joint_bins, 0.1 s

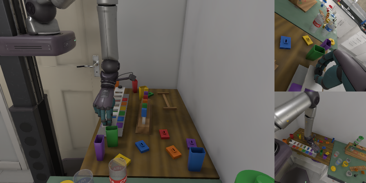R joints 25 69 5 113 76 -42 3, 350 -223 72, 1 -1 -100, -20 -98 1, 17, tips 15 31 124, 24 63 125, 7 63 125, -10 43 56, -22 42 51. Torso joints 945. Camera 438 -843 493, 4 91 -42, 100 -4 1

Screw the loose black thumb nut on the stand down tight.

137 131 138 114 161 115 126 6 128 128 128 128 128 128 128 128 128 128 128 128 128 128 128 128
